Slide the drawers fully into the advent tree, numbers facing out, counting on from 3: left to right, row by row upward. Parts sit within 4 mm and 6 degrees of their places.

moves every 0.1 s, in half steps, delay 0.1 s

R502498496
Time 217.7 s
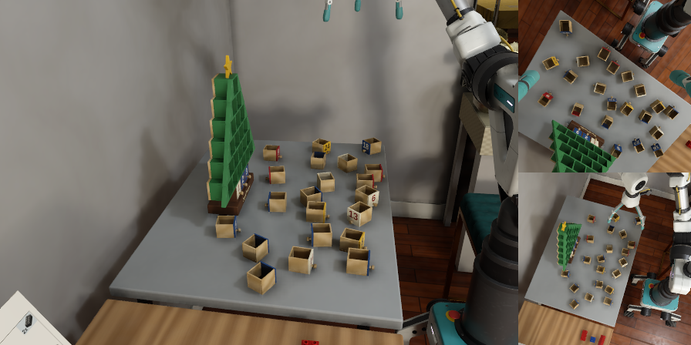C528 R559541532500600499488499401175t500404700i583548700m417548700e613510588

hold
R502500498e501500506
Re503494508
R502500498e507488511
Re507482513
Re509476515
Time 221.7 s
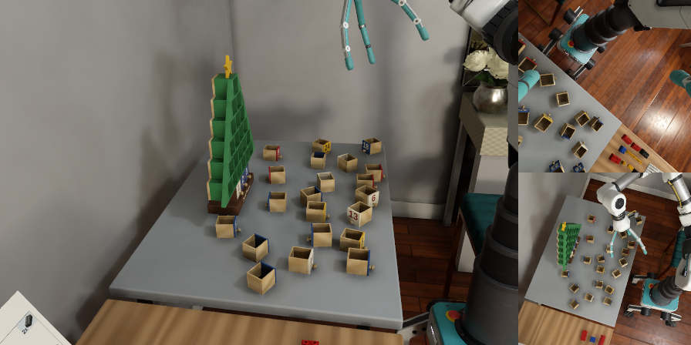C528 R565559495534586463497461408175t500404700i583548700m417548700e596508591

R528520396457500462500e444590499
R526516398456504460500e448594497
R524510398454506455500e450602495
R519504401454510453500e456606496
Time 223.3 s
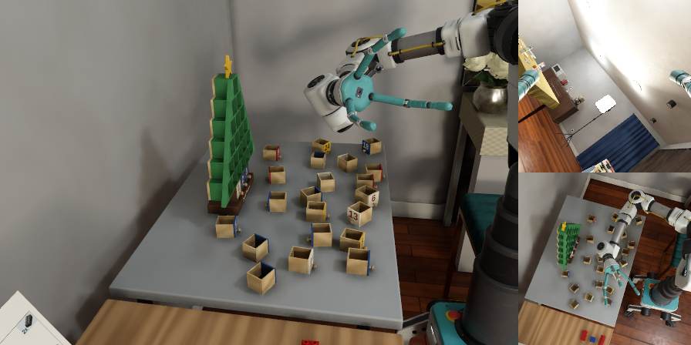C528 R558561435533469411412456482175t500404700i583548700m417548700e576582579

R444612432530566547500e521546494
R453610443543558560500e512526497
R462606454552548563500e502510496
R467600463559538558500
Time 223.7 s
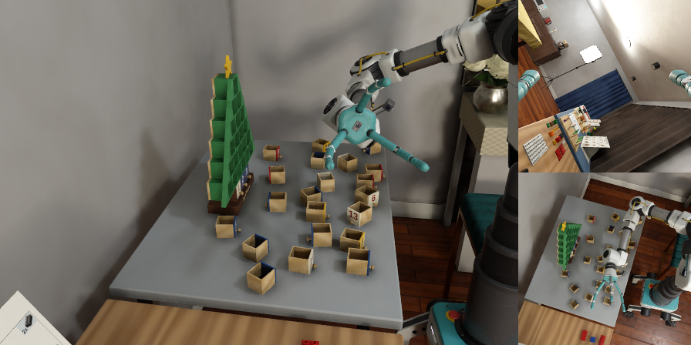C528 R545580422502482402420440509175t500404700i583548700m417548700e579593577

R475588471562528546500e485490487
R484576474562520528500e478482480
R494560477559514512500e469474471
R510548479555512495500e461466462
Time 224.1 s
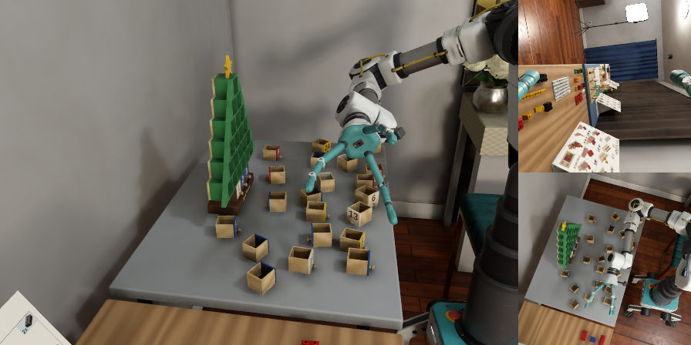C528 R539598417485513402441419498175t500404700i583548700m417548700e578593574

R522538482552510481500e458464458
R536530485551512473500e456460452
R549524489549512466500e455454446
R560520498550512464500e455448444
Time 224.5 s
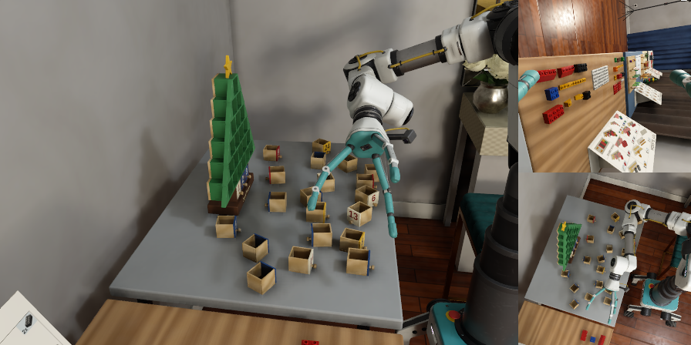C528 R541607414481542411435427479175t500404700i583548700m417548700e571588567

R568516506549512466500e459448444
R573514517551512471500e461446444
R576510527551510475500e465446444
R575510535550510479500e469448447
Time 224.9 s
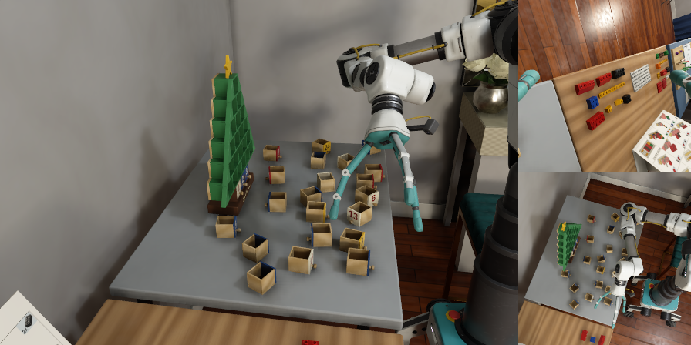C528 R552612416486568428421449467175t500404700i583548700m417548700e564581558

R570506543548510482500e474452451
R564504548547508488500e478454452
R558500550545508492500e482458454
R551496551543506496500e484460456
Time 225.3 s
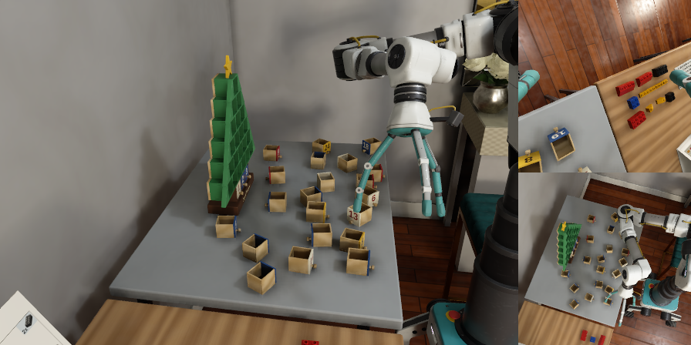C528 R565615426491588452414469459175t500404700i583548700m417548700e559571547

R547494553540506498500e486462460
R539490552538504502500e487466465
R534490547534504503500e491470467
R528490543530502505500e493472471
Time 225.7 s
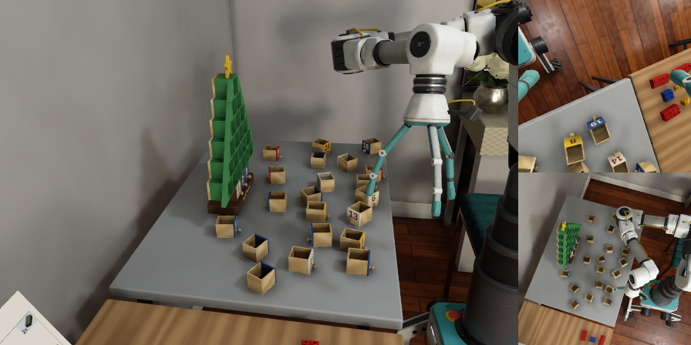C528 R572615435491595471412479457175t500404700i583548700m417548700e557567542

R523488538526502504500e494476477
R519488534522502504500e496480482
R513490527518502504500e498484484
R510492519514502503500e499488486
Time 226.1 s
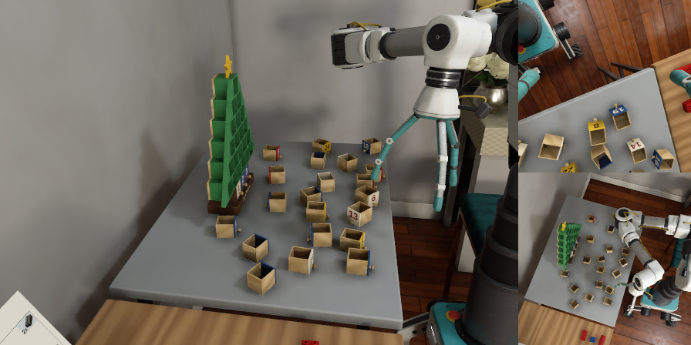C528 R575613443488598486412483455175t500404700i583548700m417548700e556562538

R507494513510502503500e499492492
R505496507
R504498502504500500500
hold
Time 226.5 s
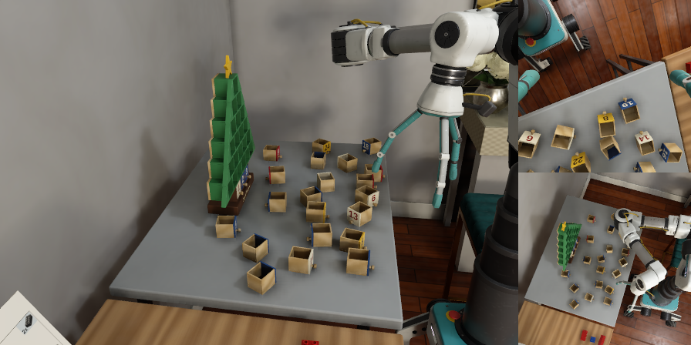C528 R576612446487599492412485455175t500404700i583548700m417548700e556561536

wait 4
R502498496
hold
hold
R494500522502484498500e504476541
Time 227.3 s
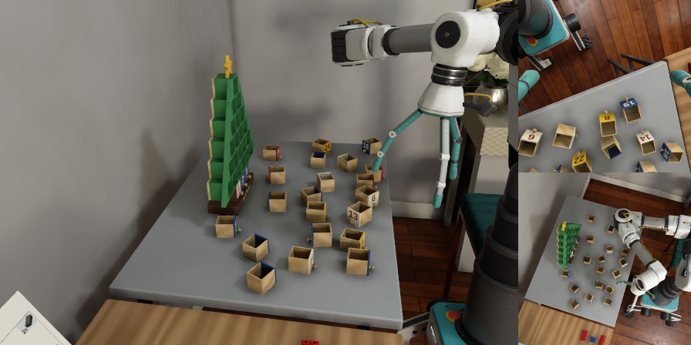C528 R576612447487599493412485455175t500404700i583548700m417548700e556560535

R483504551505468494500e511472579
R469508596505446492500e526486629
R460512627505430488500
R454514646505418486500
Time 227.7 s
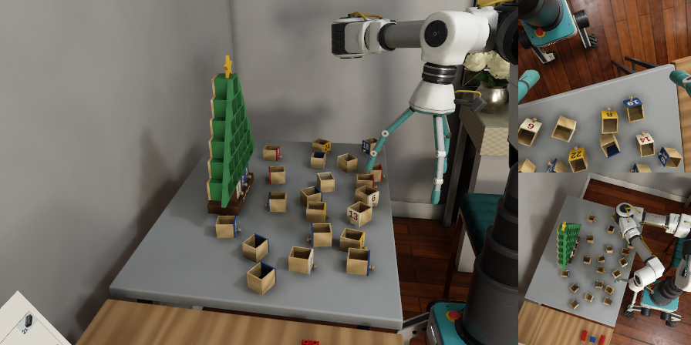C528 R574613453490599493420488442175t500404700i583548700m417548700e557557545

R451516654505414486500
R451516654501412486500
R449518654499412486500
R449516654497412488500
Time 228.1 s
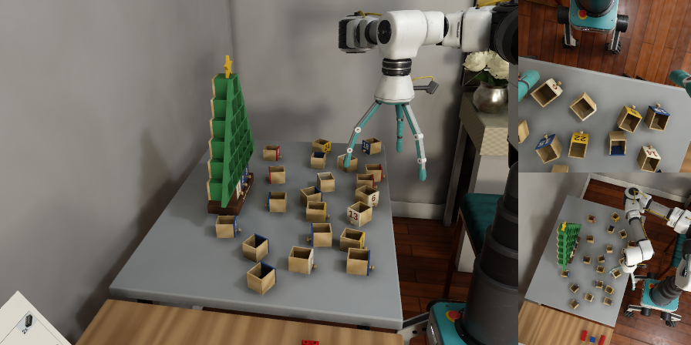C528 R567616479501600492454494411175t500404700i583548700m417548700e568561573

R449516656495412487500
R449516656493412487500
R449516656491412487500
R449516654487412487500
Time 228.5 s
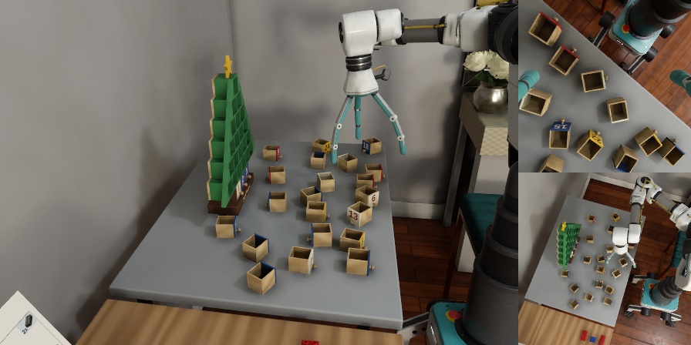C528 R558619508514599492508491401175t500404700i583548700m417548700e586565596

R449518656485412487500e565494556
R451516656483414486500e554482545
R451516656481414488500e541472534
R449516654477414488500e532474525
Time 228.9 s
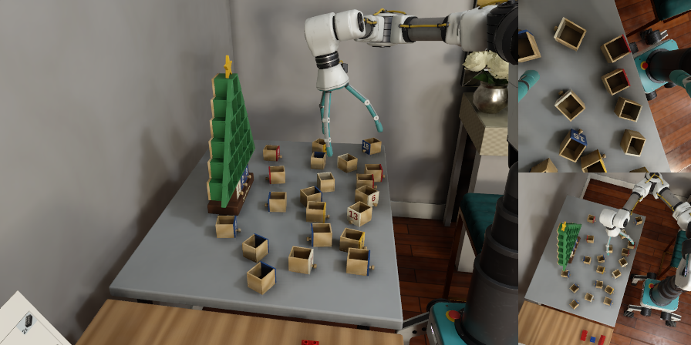C528 R551622531525597493548481414175t500404700i583548700m417548700e594564603

R449516656475416488500e519466516
R449516656471416487500e505462507
R452516652471418487500e494460497
R460512631473430489500e485466491
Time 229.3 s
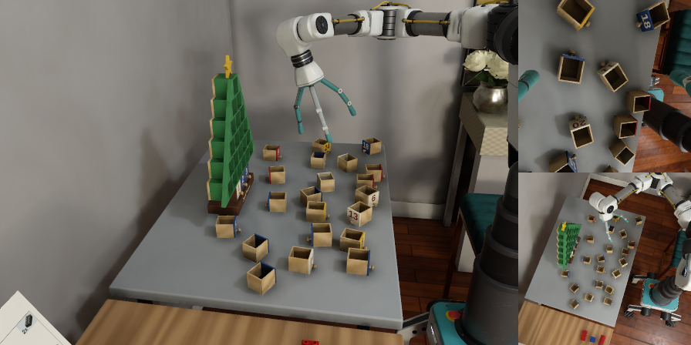C528 R543625557536593493579466449175t500404700i583548700m417548700e598558606

R468508601479444492500e479480486
R482504561486464497500
R491500527494480499500
hold
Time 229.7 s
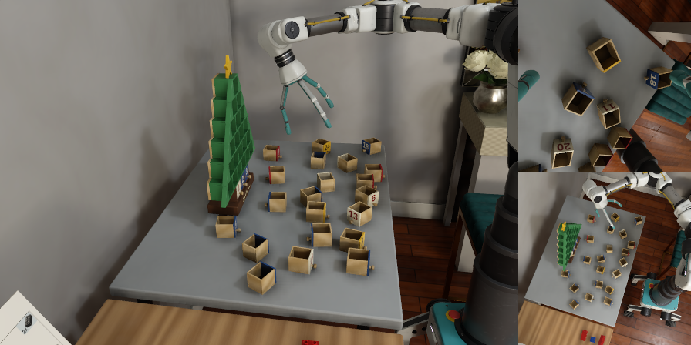C528 R537627576543590493589456484175t500404700i583548700m417548700e595554604

hold
hold
hold
hold
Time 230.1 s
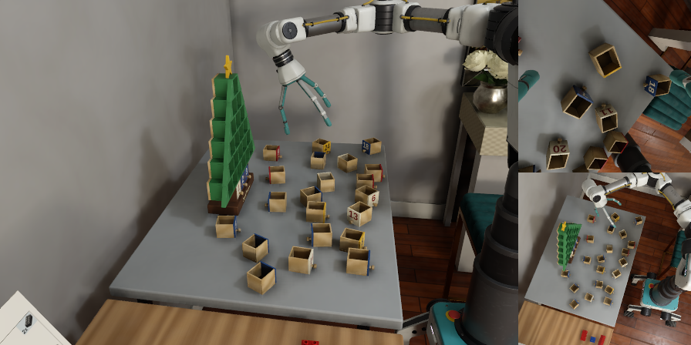C528 R537627577543590494589456488175t500404700i583548700m417548700e595554604

hold
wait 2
R520496496504516504500
R543498494505534509500
R575498495509556513500
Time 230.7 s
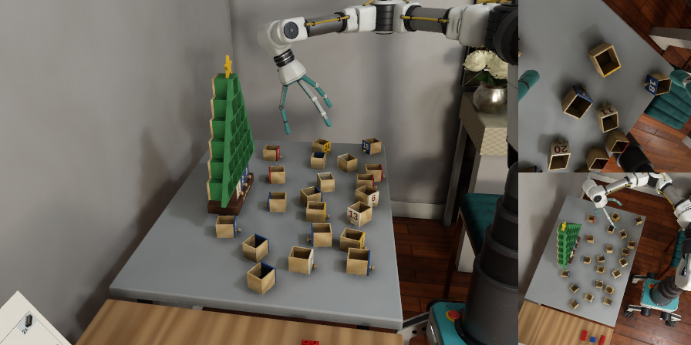C528 R539627577541591492589458480175t500404700i583548700m417548700e598554607

R599500493509574515500
R613502491507586515500
R620502489505590513500
R622502489501592510500
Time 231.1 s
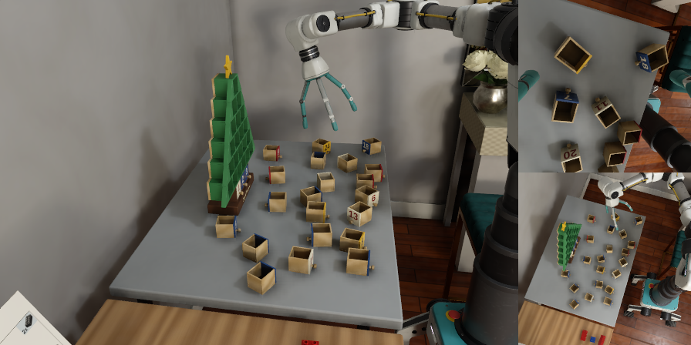C528 R552628576529594483578467446175t500404700i583548700m417548700e615554616

R622504489497592508500
R620504489493594505500
R620504487490594501500
R620504487484592498500
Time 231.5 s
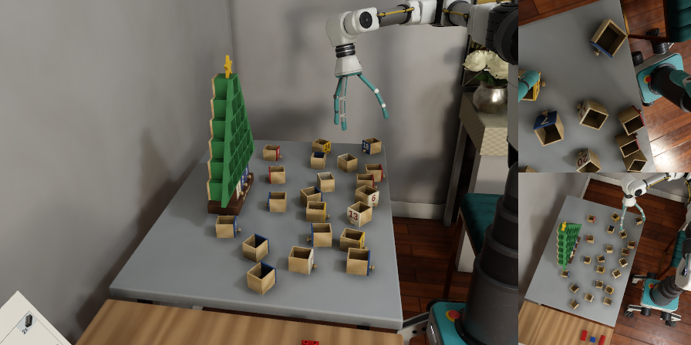C528 R571629574511595471541469414175t500404700i583548700m417548700e646554623

R616504487480588496500e696494470
R601504489480578494500e668498462
R579502491482562494500
R547500492488538495500
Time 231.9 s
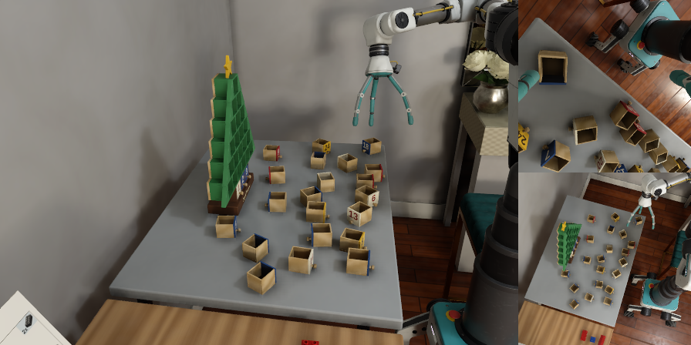C528 R588630571496592460496460409175t500404700i583548700m417548700e677553619

R524500496
R508500497498506498500
hold
hold
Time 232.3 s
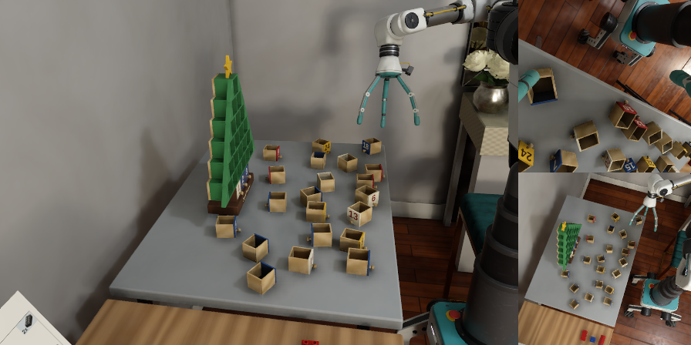C528 R592630571492590457484456411175t500404700i583548700m417548700e688552616

hold
hold
hold
R500498500
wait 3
R484498476502494500500
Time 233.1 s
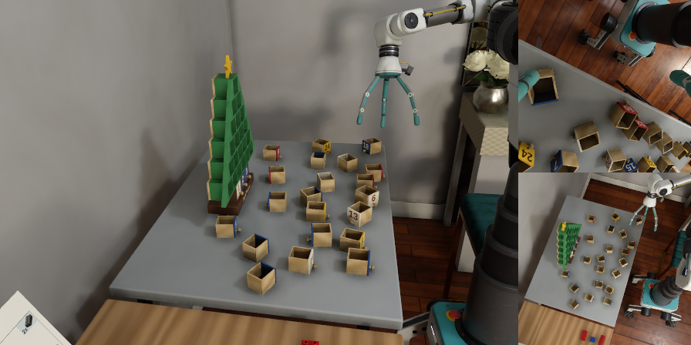C528 R592630571493590457484456411175t500404700i583548700m417548700e687552616

R466498453504488500500
R437498418504478500500
R418496394506472503500
R405496377506468503500
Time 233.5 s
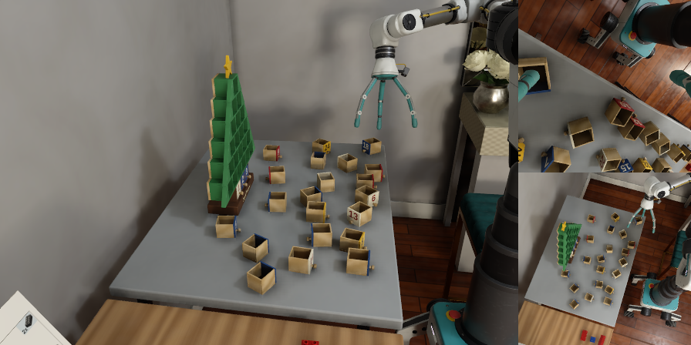C528 R587630565495591458489458410175t500404700i583548700m417548700e679553619

R400496370506466503500
R400498368504464500500
R400498368504464500500e293504480
R400498368504466500500e297502461
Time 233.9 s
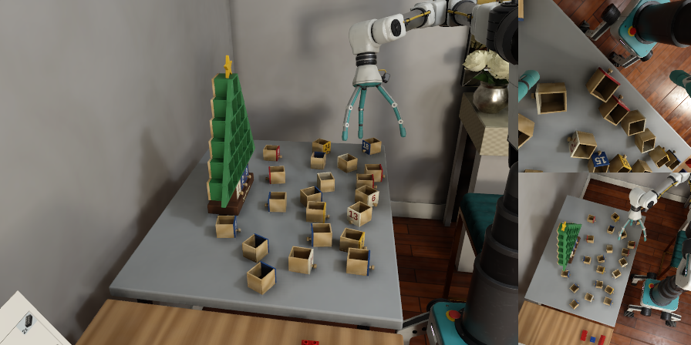C528 R572630545503592461507461408175t500404700i583548700m417548700e646554623

R400496368504466502500e308500446
R400496368502466502500e320504431
R402496368502464502500e325504413
R402498368500464500500e338504402
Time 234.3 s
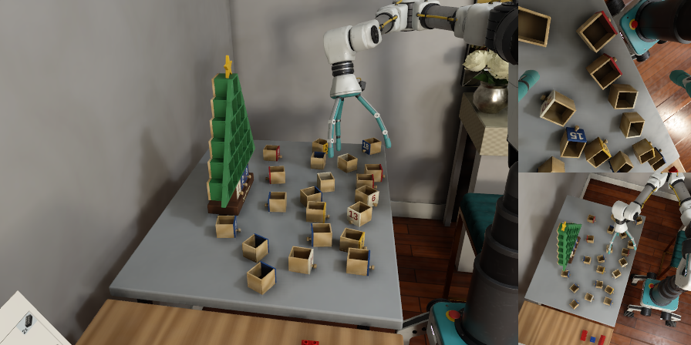C528 R553630522511593464528463411175t500404700i583548700m417548700e604555610

R400498368500466500500e348506389
R400498368498466500500e361506378
R400498368498466500500
R402498368498466500500
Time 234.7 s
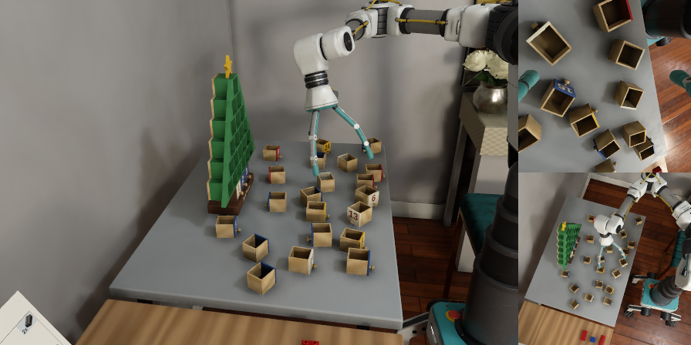C528 R536630500519593467545462419175t500404700i583548700m417548700e579556590

R402498368498466500500
R402498370498466500500e405510334
R402498370496466498500e418508322
R403498374496466498500e432506307
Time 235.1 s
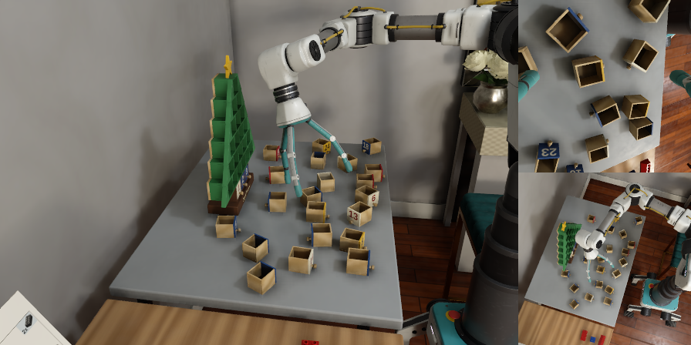C528 R522630482526592470558461429175t500404700i583548700m417548700e566557570

R407498379494468497500e449506296
R420498394496472500500
R436498414496478500500
R461498444498486502500
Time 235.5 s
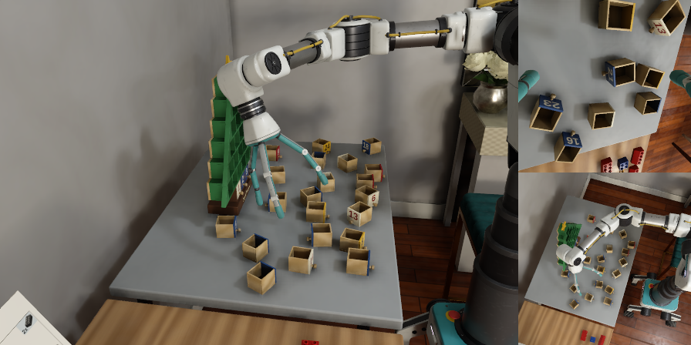C528 R507630462534590473569457442175t500404700i583548700m417548700e556558537

R481498472
R495498491500498502500
hold
hold
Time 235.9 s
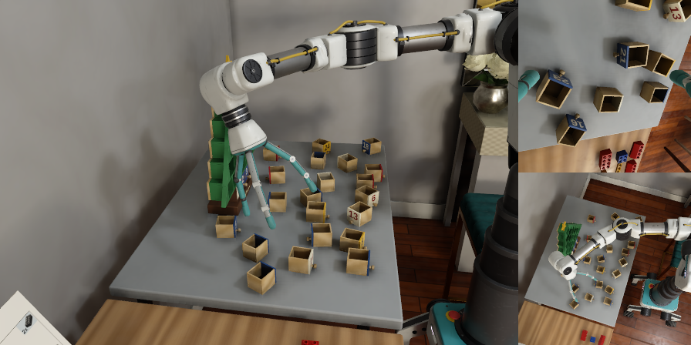C528 R501630455535590475573456447175t500404700i583548700m417548700e555558521

hold
R502498498500494500500
R502498498500488500500
R502498496500484500500
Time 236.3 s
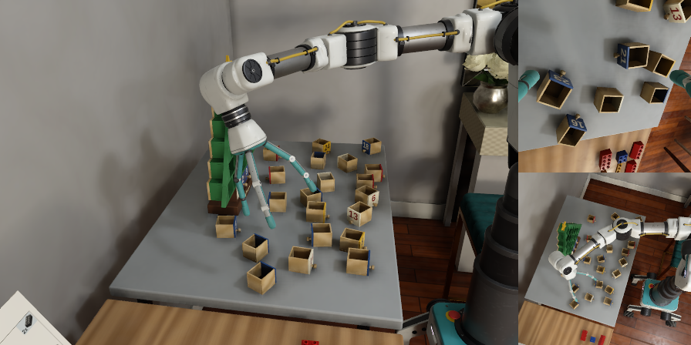C528 R501630455536590475574456449175t500404700i583548700m417548700e555558519

R502498496500484500500
hold
hold
R504498498
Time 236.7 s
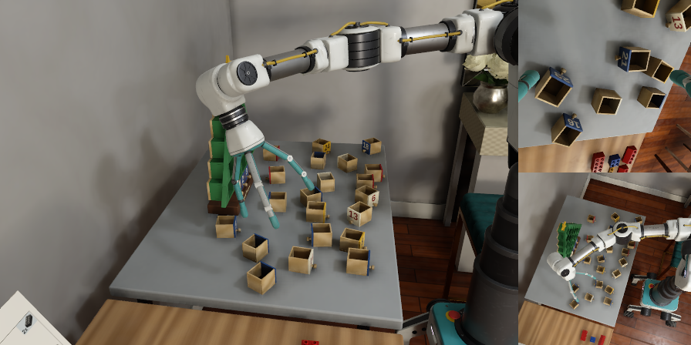C528 R501630455538590478577456454175t500404700i583548700m417548700e556558515

hold
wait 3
R506498499
hold
hold
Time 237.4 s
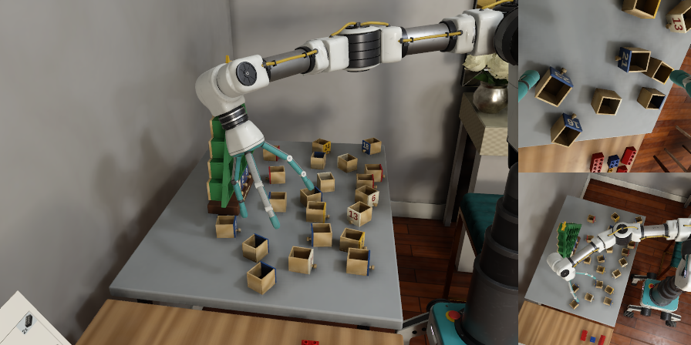C528 R501630455538590478578456455175t500404700i583548700m417548700e556558514

R506498499
hold
hold
hold
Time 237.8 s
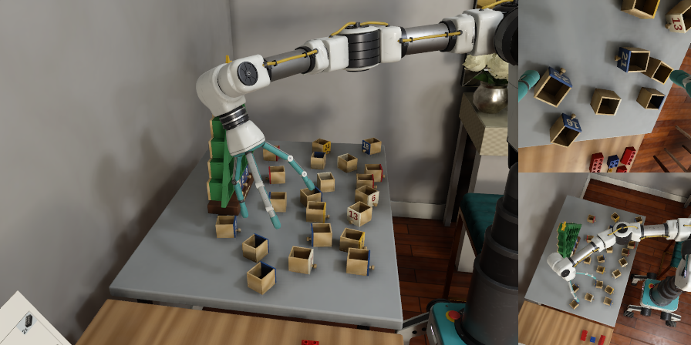C528 R502630455538590478578456455175t500404700i583548700m417548700e556558515

R493484513499484508500
R483466529500464518500
R467440551499440528500
R455422568501424534500e499446512
